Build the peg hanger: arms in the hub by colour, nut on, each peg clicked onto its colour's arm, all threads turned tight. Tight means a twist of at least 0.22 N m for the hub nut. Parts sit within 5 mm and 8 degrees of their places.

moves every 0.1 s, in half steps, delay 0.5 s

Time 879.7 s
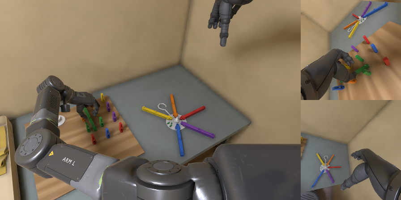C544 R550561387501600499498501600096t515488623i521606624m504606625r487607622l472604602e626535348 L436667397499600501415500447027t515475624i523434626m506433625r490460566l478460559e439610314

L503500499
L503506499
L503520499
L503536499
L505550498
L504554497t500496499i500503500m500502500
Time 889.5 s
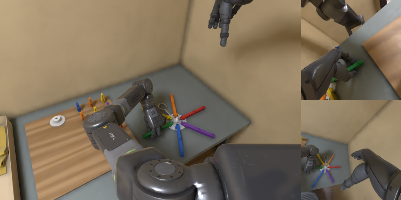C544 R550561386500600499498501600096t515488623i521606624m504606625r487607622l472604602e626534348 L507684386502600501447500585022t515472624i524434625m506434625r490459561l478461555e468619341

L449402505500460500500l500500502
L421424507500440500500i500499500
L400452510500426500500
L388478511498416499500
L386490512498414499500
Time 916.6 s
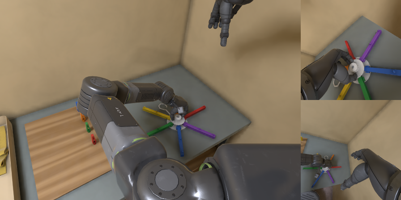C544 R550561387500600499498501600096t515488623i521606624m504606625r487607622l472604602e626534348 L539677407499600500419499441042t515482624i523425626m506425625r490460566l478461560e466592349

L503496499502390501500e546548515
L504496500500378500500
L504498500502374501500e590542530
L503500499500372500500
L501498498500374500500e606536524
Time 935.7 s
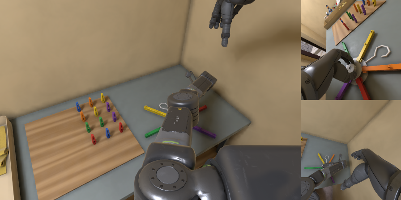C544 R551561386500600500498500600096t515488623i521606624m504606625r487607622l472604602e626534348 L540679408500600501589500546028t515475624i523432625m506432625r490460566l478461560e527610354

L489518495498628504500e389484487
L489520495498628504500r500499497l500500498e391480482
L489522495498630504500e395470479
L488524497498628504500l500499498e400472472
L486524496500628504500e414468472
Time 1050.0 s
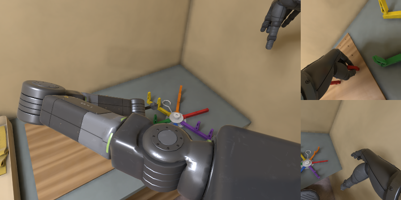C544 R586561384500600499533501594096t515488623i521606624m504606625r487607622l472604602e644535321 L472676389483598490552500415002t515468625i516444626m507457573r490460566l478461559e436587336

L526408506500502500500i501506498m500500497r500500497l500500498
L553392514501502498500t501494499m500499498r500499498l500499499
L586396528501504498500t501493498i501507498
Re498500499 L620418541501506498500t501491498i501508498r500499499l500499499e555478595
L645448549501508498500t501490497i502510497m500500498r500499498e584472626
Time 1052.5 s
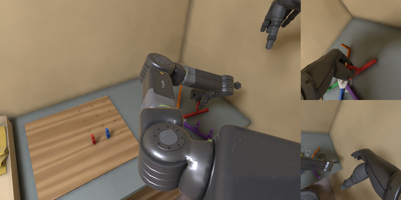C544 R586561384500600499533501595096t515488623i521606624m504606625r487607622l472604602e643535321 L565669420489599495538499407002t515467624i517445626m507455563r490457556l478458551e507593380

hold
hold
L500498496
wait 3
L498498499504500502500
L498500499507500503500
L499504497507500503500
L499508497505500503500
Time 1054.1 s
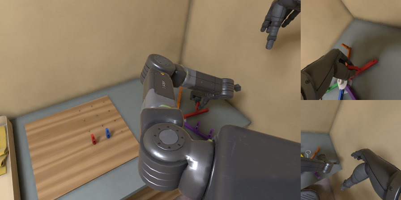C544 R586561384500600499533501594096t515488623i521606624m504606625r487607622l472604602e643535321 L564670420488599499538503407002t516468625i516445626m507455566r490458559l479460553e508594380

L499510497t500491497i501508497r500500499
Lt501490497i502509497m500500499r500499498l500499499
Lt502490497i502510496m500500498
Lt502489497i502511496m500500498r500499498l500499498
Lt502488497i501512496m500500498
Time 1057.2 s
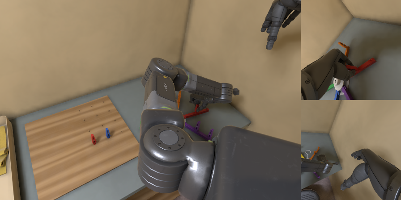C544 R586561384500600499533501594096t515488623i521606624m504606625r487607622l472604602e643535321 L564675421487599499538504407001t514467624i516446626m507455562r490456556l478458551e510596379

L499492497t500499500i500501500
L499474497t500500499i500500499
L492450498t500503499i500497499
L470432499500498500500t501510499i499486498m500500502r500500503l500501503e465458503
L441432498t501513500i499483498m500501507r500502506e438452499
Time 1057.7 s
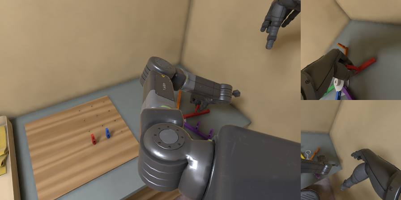C544 R586561384500600499533501595096t515488623i521606624m504606625r487607622l472604602e643535321 L565675419487599500531504405003t514468624i516445626m507455562r490456556l478458551e508596379

L401450499499494502500t501508501i499489500m500503507r500504505l501503504e411462491
L368474497499490502500t500501501m499501509r500502505l501501504e388476480
L345490495497486501500t500496501i500501501m499500506r499500503l500500503e378486468
L337498489496482503500m500499505r500499503l500500503e372488457
L339496481496474503500r500500502e384494450
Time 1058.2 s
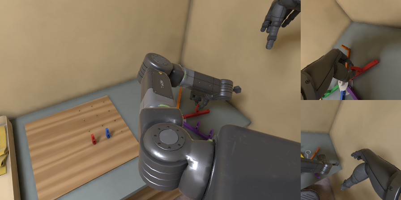C544 R586561384500600499533501594096t515488623i521606624m504606625r487607622l472604602e643535321 L563668419487599500531504405009t514472623i516441625m507455562r490457557l478459552e504591380

L343498472496466503500l500500502e395492446
L345496462496458503500r500501501
L351500454496450503500
L354496444496440503500
L358498435496430503500
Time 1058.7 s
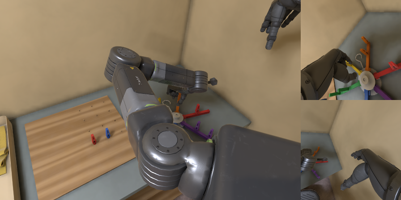C544 R586561384500600499533501594096t515488623i521606624m504606625r487607622l472604602e643535321 L532661419487599497539503408019t515477625i515429625m506457573r490459564l478460557e478585374

L360498422497420501500e438500435
L365498411497412501500e440500430
L371498403497404501500e444498427
L374498396496398500500
L380496394496396500500
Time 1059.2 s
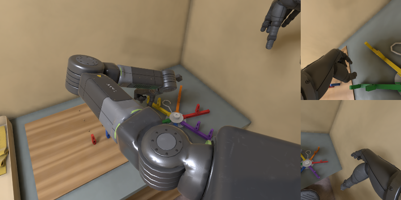C544 R586561384500600499533501594096t515488623i521606624m504606625r487607622l472604602e643535321 L494661409488599490570501428018t515476625i515430625m507457574r490460566l478461559e454584359

L393498398496402498500
L419502419498422499500
L443506442498444499500
L471514468497470501500
L489518486499486502500
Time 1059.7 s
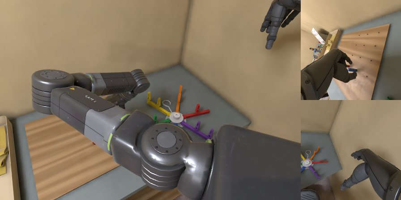C544 R586561384500600499533501595096t515488623i521606624m504606625r487607622l472604602e644535321 L462661388499598482600500495018t515476625i515430625m507457574r490460566l478461559e439585341

L500514496
L500506500500500500500
hold
hold
hold
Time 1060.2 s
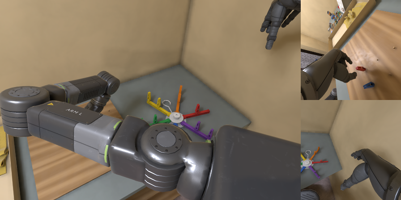C544 R586561384500600499533501594096t515488623i521606624m504606625r487607622l472604602e644535321 L444663371511598483586499551018t515476625i515430625m507457574r490460566l478461559e432584327

hold
hold
L504496500
hold
L504498500
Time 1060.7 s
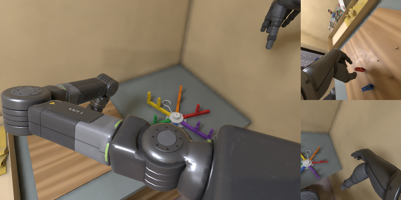C544 R586561384500600499533501594096t515488623i521606624m504606625r487607622l472604602e644535321 L443665370511598483585500552018t515476625i515430625m507457574r490460566l478461559e432585327

L503498499
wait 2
L501502498
L502508501
L502522501
L503534499t500496500i500502500
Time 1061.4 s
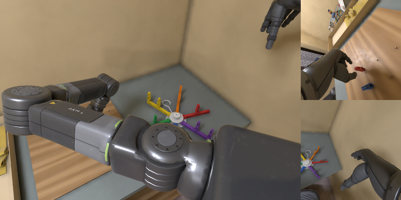C544 R586561384500600499533501594096t515488623i521606624m504606625r487607622l472604602e644535321 L444665371511598483585500552018t515476625i515430625m507457574r490460566l478461559e432585328

L501536498t500494500i500504500
L501532498t500494500i500504500
L501518498t500494500i500504500
Lt500495500i500504500
L503498499t500495500i500504500
Lt500495500i500505500
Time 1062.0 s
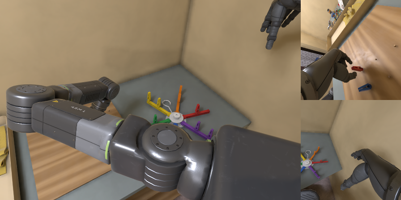C544 R586561384500600499533501594096t515488623i521606624m504606625r487607622l472604602e644535321 L444670371511598483585500552016t515475625i515431625m507457574r490460566l478461559e433585329

Lt500495500i500505500
Lt500495500i501505500
Lt500497499i500502499
Lt501493497i501506498m500500499r500500499l501500499
Lt501489495i501510496m500500497r500500497l501500497
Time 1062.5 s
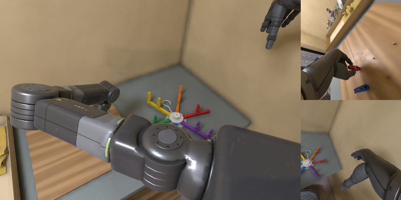C544 R586561384500600499533501594096t515488623i521606624m504606625r487607622l472604602e644535321 L444674371510598483585500552004t515466625i515437625m507457574r490460566l478461559e434586331

Lt501488496i502511496
Lm500500497r500500497
L501490498m500500497r500500497l501500498
L503478499m500500497l501500498
L505450504500504500500m500500497r500500497l500500498
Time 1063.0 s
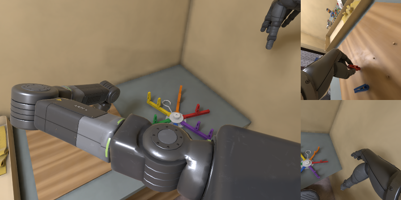C544 R586561384500600499533501594096t515488623i521606624m504606625r487607622l472604602e644535321 L444674371511598483585500552000t515463624i515439625m507457574r490460565l479461559e434586331

L511424514500510500500m500500497r500500497l500500498
L528408538500524500500
L547412564499540502500m500500497r500499498l500499498
L569434597499560502500
Re495500502 L585460620499576502500m500500497l500499498e547492591
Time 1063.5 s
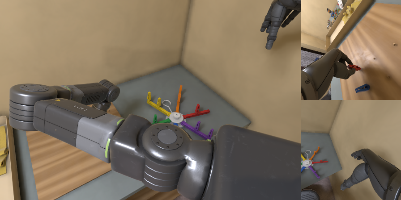C544 R586561384500600499533501594096t515488623i521606624m504606625r487607622l472604602e644535321 L444671371510598483585500552000t515463624i516440625m507456569r490460561l479460555e434585331

L597482630499584502500m500499498r499499499e559488599
L599492627501586503500e564488590
L603498618502586501500e561492578
L606500608502588501500r500499499l500499500e558494565
L609498596503588499500e552494554
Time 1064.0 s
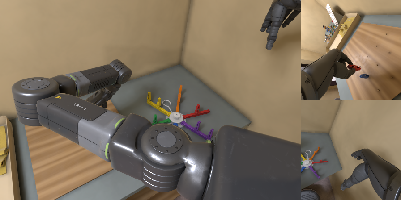C544 R586561383500600499533501594096t515488623i521606624m504606625r487607622l472604602e644535321 L453653385505598481597500523000t515463624i516440625m507456565r491459558l479459552e435584335

L612498586504588500500e547496545
L615498575504588500500e541494535
L622500565503590499500
L627500549503588499500
L629498537503588499500
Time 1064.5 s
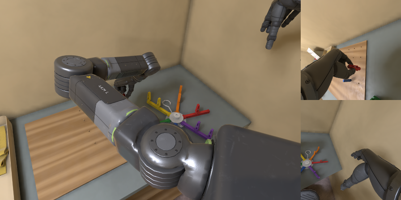C544 R586561384500600499533501594096t515488623i521606624m504606625r487607622l472604602e644535321 L477652415489598482588501453000t515463624i516440625m507455563r490458556l478459551e450582356

L632498521503588499500
L636498512503588499500e534498521
L642500499501588498500e536496522
L647500490502590496500e536498522
Re497500501 L648500477502588496500e542498522
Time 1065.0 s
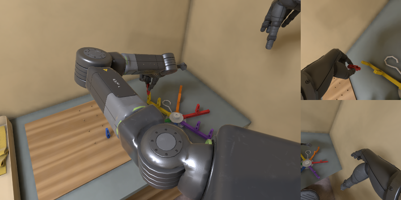C544 R586561384500600499533501594096t515488623i521606624m504606625r487607622l472604602e644535321 L505652432480598495535502406000t515463624i516440625m507455563r490458556l478458551e461581365

L650500469502588496500e551496524
L651500461501588498500e559498526
Re497498501 L646504459499584497500e569498526
L633518462499574497500e575502524
L611536466500562496500
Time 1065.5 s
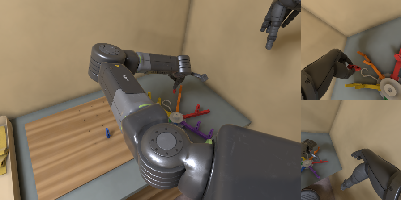C544 R586561384500600499533501595096t515488623i521606624m504606625r487607622l472604602e644534321 L538652434482598510463503407000t515463624i516440625m507455563r490458556l478458551e470580370

L574554475500542496500
L541564484499524497500
L515558492
L505538494
L500518496
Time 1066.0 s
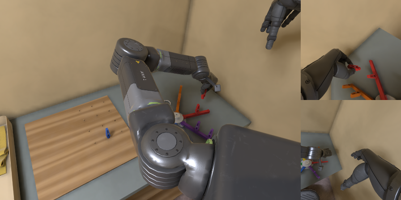C544 R586561384500600499533501594096t515488623i521606624m504606625r487607622l472604602e644534321 L573654427493598519413504451000t515463624i516440625m507455563r490458556l478458551e486579377

L501506498
hold
hold
hold
hold
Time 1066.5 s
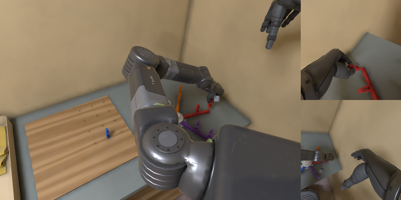C544 R586561384500600499533501594096t515488623i521606624m504606625r487607622l472604602e643534321 L581667424498598519406505465000t515463624i516440625m507455563r490458556l478458551e494587379

hold
L500498496
hold
L500498496
L500496496
Lt502489497m500500499r500499499
hold
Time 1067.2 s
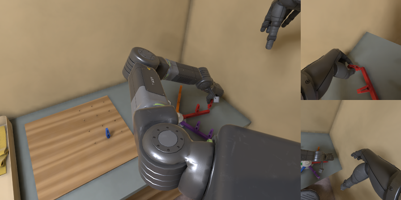C544 R586561384500600499533501594096t515488623i521606624m504606625r487607622l472604602e643534321 L581667424498598519407505465000t515463624i516440625m507455563r490458556l478458551e494588379

hold
L501498498
L501500498
L501506498500502500500
L501510498
L501512498
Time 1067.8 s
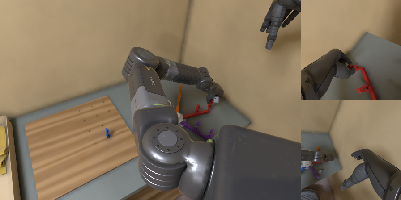C544 R586561384500600499533501594096t515488623i521606624m504606625r487607622l472604602e643534321 L581667424498598519407505465000t516463625i516440625m507455563r490457556l478458551e494588379

L502510496
L500514496
L498516495
L495520496
L495522496e508506502
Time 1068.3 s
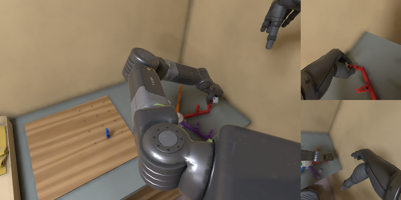C544 R586561384500600499533501594096t515488623i521606624m504606625r487607622l472604602e643534321 L581668424498598519406505465000t516463625i516440625m507455562r490457556l478458551e494588379

L497522496
hold
hold
hold
hold
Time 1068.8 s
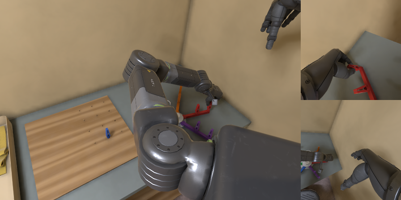C544 R586561384500600499533501594096t515488623i521606624m504606625r487607622l472604602e643534321 L581671424499598520406506466000t515463624i516440625m507455562r490457556l478458551e495590379

hold
L497504496
hold
hold
L501502494t503486495i502513496
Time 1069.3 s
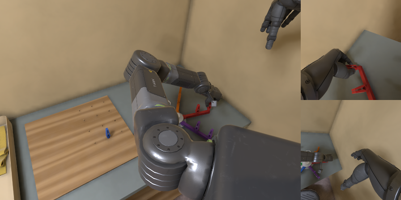C544 R586561384500600499533501594096t515488623i521606624m504606625r487607622l472604602e643534321 L581673424498598519406505466001t515463625i516439625m507455562r490457556l478458551e496590379

L502502492t503483494i503516495
L502506492t503483493
L500512491i502517494
L499518493t502484494
L498518495
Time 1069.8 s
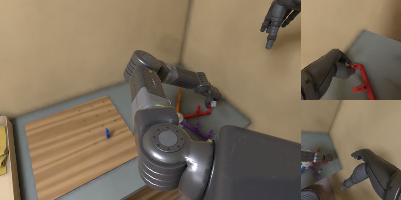C544 R586561384500600499533501594096t515488623i521606624m504606625r487607622l472604602e643534321 L580673424498598519406505466001t515464625i516439625m507455562r490457556l478458551e495590379

L499510497
hold
hold
hold
L502494496
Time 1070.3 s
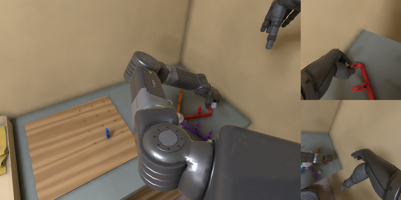C544 R586561384500600499533501594096t515488623i521606624m504606625r487607622l472604602e643534321 L580675423498598519406505466001t516463624i515439625m507455562r490457556l478458551e496592379

L501486498t501486495i503516495
L503472499t500487495i502515495
L504458500t500488496i502514496
L505454498
L505460498t500489496i502513496
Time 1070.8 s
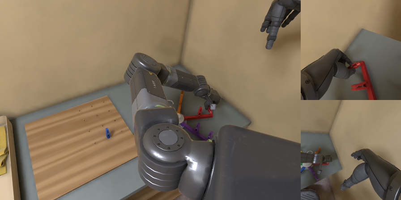C544 R586561384500600499533501594096t515488623i521606624m504606625r487607622l472604602e643534321 L580677423498598519406505466001t516463624i515439625m507455562r490457556l478458551e496592379

L504474497
hold
hold
hold
L501498498504498502500
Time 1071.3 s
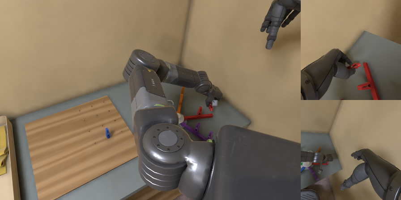C544 R586561384500600499533501594096t515488623i521606624m504606625r487607622l472604602e643534321 L581670423498598519406505466001t516463624i515439626m507455562r490457556l478458551e495589379

L499498502507494503500
L497500512519486511500
L493500523532478517500
L490502540547466527500
L488502554559456535500
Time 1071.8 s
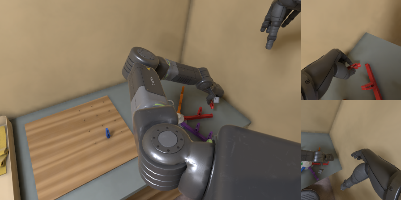C544 R586561384500600499533501594096t515488623i521606624m504606625r487607622l472604602e643534321 L581667423498598519406505466001t516463624i515439626m507455562r490457556l478458551e494587379

L488504563566452543500e598538503
L491504566565452549500e626538496
L492510558555456548500e636544485
L493518548542462542500
L493532530527474531500
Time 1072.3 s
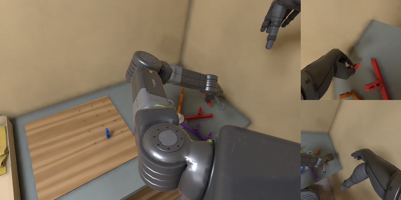C544 R586561384500600499533501594096t515488623i521606624m504606625r487607622l472604602e643534321 L578668430480590539413502450001t516463624i515439626m507455562r490457556l478458551e497591379

L493544514516486518500
L494540504506494510500
L497526501
L498512499
hold
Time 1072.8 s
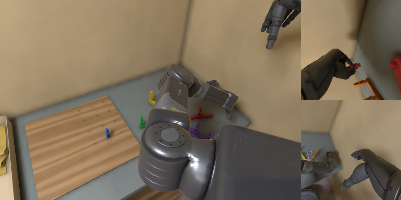C544 R586561384500600499533501594096t515488623i521606624m504606625r487607622l472604602e643534321 L575669445436552557435503424001t516463624i515439626m507455562r490457556l478458551e523601377

Lt500489497
hold
hold
hold
hold
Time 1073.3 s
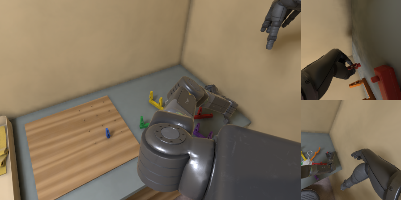C544 R586561384500600499533501594096t515488623i521606624m504606625r487607622l472604602e643534321 L574676446431545556438503421001t516463624i515439626m507455562r490457556l478458551e532610372

L498498499
hold
hold
hold
L501500498499500497500
L501502498
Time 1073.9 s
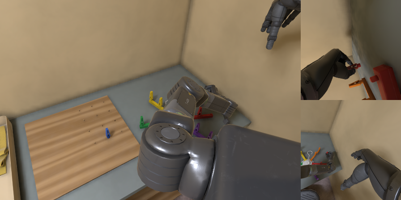C544 R586561384500600499533501594096t515488623i521606624m504606625r487607622l472604602e643534321 L574677446431546556438503421001t515464625i515439626m507455562r490457556l478458551e532610372

L501502498500498496500
L501504498
L501504498
L501504498501500498500
L501502498
L499502497
L499502497
